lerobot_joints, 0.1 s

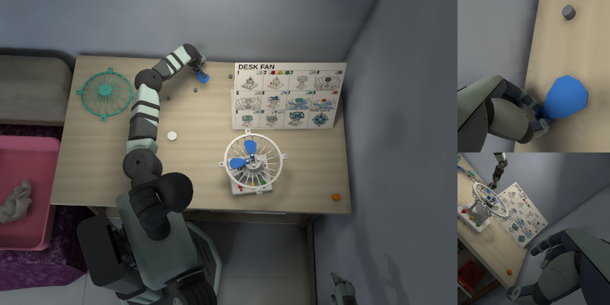R joints 151 74 40 89 47 -60 -115, 462 -331 310, 13 36 -92, 33 86 39, 35, tips 12 7 104, 13 72 105, 6 37 62, -9 34 55. L joints 100 72 49 53 45 -5 -70, 425 671 22, -26 1 -97, -81 -54 21, 4, tips 13 -27 104, 14 -51 105, 5 -37 58, -8 -34 52. Torso joints 700. Base. Camera 85 -260 1580, 19 32 -93, 92 -40 5
{"right_j1.pos": 151.4, "right_j2.pos": 73.6, "right_j3.pos": 40.2, "right_j4.pos": 89.4, "right_j5.pos": 47.1, "right_j6.pos": -59.6, "right_j7.pos": -115.0, "right_grip.pos": 43, "right_thumb_x.pos": 12.4, "right_thumb_y.pos": 6.8, "right_thumb_z.pos": 104.1, "right_index_x.pos": 12.7, "right_index_y.pos": 71.9, "right_index_z.pos": 105.4, "right_middle_x.pos": 5.6, "right_middle_y.pos": 36.6, "right_middle_z.pos": 61.9, "right_ring_x.pos": -8.5, "right_ring_y.pos": 33.8, "right_ring_z.pos": 55.4, "left_j1.pos": 100.1, "left_j2.pos": 71.9, "left_j3.pos": 49.2, "left_j4.pos": 53.2, "left_j5.pos": 44.6, "left_j6.pos": -5.0, "left_j7.pos": -70.4, "left_grip.pos": 5, "left_thumb_x.pos": 13.0, "left_thumb_y.pos": -27.1, "left_thumb_z.pos": 104.1, "left_index_x.pos": 13.6, "left_index_y.pos": -51.0, "left_index_z.pos": 105.4, "left_middle_x.pos": 5.4, "left_middle_y.pos": -36.8, "left_middle_z.pos": 58.3, "left_ring_x.pos": -8.4, "left_ring_y.pos": -34.1, "left_ring_z.pos": 52.1, "t1.pos": 700.1, "forward.pos": 0.0, "left.pos": 0.0, "turn_left.pos": 0.0}

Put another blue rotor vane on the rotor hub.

{"right_j1.pos": 151.7, "right_j2.pos": 73.7, "right_j3.pos": 40.1, "right_j4.pos": 89.6, "right_j5.pos": 47.3, "right_j6.pos": -59.6, "right_j7.pos": -115.1, "right_grip.pos": 43, "right_thumb_x.pos": 12.5, "right_thumb_y.pos": 6.7, "right_thumb_z.pos": 104.1, "right_index_x.pos": 12.7, "right_index_y.pos": 71.9, "right_index_z.pos": 105.4, "right_middle_x.pos": 5.7, "right_middle_y.pos": 36.6, "right_middle_z.pos": 62.0, "right_ring_x.pos": -8.6, "right_ring_y.pos": 34.0, "right_ring_z.pos": 54.9, "left_j1.pos": 110.7, "left_j2.pos": 78.5, "left_j3.pos": 49.2, "left_j4.pos": 61.4, "left_j5.pos": 51.4, "left_j6.pos": 0.4, "left_j7.pos": -75.8, "left_grip.pos": 0, "left_thumb_x.pos": 14.3, "left_thumb_y.pos": -36.5, "left_thumb_z.pos": 101.5, "left_index_x.pos": 14.9, "left_index_y.pos": -41.6, "left_index_z.pos": 102.5, "left_middle_x.pos": 5.4, "left_middle_y.pos": -36.8, "left_middle_z.pos": 56.6, "left_ring_x.pos": -8.4, "left_ring_y.pos": -34.1, "left_ring_z.pos": 51.2, "t1.pos": 700.2, "forward.pos": 0.0, "left.pos": 0.0, "turn_left.pos": 0.0}
